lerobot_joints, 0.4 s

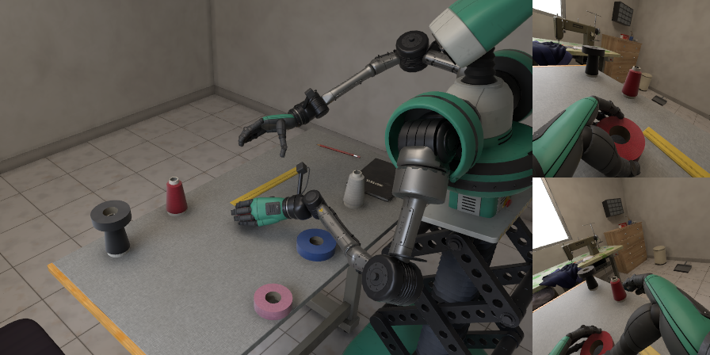R joints 106 10 -121 78 -116 -9 -84, 543 204 933, -25 78 -57, 89 42 18, 96, tips 15 -17 120, 21 110 121, 4 111 123, -12 112 119, -28 110 99. L joints -12 38 -11 122 -31 -51 128, 494 294 790, 75 -26 -61, -45 -88 -16, 78, tips 15 -1 125, 21 -89 126, 4 -99 125, -13 -97 121, -27 -90 109. Torso joints 222. Camera -307 1108 1615, 57 -62 -53, -73 -68 1
{"right_j1.pos": 105.6, "right_j2.pos": 10.2, "right_j3.pos": -121.1, "right_j4.pos": 78.3, "right_j5.pos": -116.4, "right_j6.pos": -9.4, "right_j7.pos": -83.5, "right_grip.pos": 100, "right_thumb_x.pos": 15.1, "right_thumb_y.pos": -17.3, "right_thumb_z.pos": 119.9, "right_index_x.pos": 21.4, "right_index_y.pos": 110.4, "right_index_z.pos": 121.4, "right_middle_x.pos": 4.2, "right_middle_y.pos": 111.2, "right_middle_z.pos": 122.6, "right_ring_x.pos": -12.5, "right_ring_y.pos": 112.0, "right_ring_z.pos": 118.8, "right_little_x.pos": -27.8, "right_little_y.pos": 109.6, "right_little_z.pos": 98.7, "left_j1.pos": -12.3, "left_j2.pos": 37.5, "left_j3.pos": -11.3, "left_j4.pos": 121.7, "left_j5.pos": -31.0, "left_j6.pos": -51.0, "left_j7.pos": 127.6, "left_grip.pos": 81, "left_thumb_x.pos": 14.8, "left_thumb_y.pos": -0.9, "left_thumb_z.pos": 124.6, "left_index_x.pos": 21.0, "left_index_y.pos": -88.6, "left_index_z.pos": 126.4, "left_middle_x.pos": 3.9, "left_middle_y.pos": -99.3, "left_middle_z.pos": 125.3, "left_ring_x.pos": -12.8, "left_ring_y.pos": -96.9, "left_ring_z.pos": 121.4, "left_little_x.pos": -27.5, "left_little_y.pos": -90.3, "left_little_z.pos": 108.8, "t1.pos": 222.0}

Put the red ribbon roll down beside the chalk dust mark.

{"right_j1.pos": 105.5, "right_j2.pos": 10.2, "right_j3.pos": -121.1, "right_j4.pos": 78.3, "right_j5.pos": -116.4, "right_j6.pos": -9.4, "right_j7.pos": -83.5, "right_grip.pos": 100, "right_thumb_x.pos": 14.4, "right_thumb_y.pos": -17.9, "right_thumb_z.pos": 119.7, "right_index_x.pos": 21.4, "right_index_y.pos": 109.8, "right_index_z.pos": 121.8, "right_middle_x.pos": 4.2, "right_middle_y.pos": 111.7, "right_middle_z.pos": 122.3, "right_ring_x.pos": -12.4, "right_ring_y.pos": 111.4, "right_ring_z.pos": 118.6, "right_little_x.pos": -27.8, "right_little_y.pos": 109.7, "right_little_z.pos": 98.7, "left_j1.pos": -12.3, "left_j2.pos": 37.0, "left_j3.pos": -12.3, "left_j4.pos": 119.3, "left_j5.pos": -33.4, "left_j6.pos": -49.2, "left_j7.pos": 129.8, "left_grip.pos": 66, "left_thumb_x.pos": 14.6, "left_thumb_y.pos": -21.4, "left_thumb_z.pos": 124.5, "left_index_x.pos": 20.2, "left_index_y.pos": -84.4, "left_index_z.pos": 126.6, "left_middle_x.pos": 5.0, "left_middle_y.pos": -88.2, "left_middle_z.pos": 125.8, "left_ring_x.pos": -11.9, "left_ring_y.pos": -92.3, "left_ring_z.pos": 122.4, "left_little_x.pos": -27.9, "left_little_y.pos": -91.7, "left_little_z.pos": 108.3, "t1.pos": 222.1}
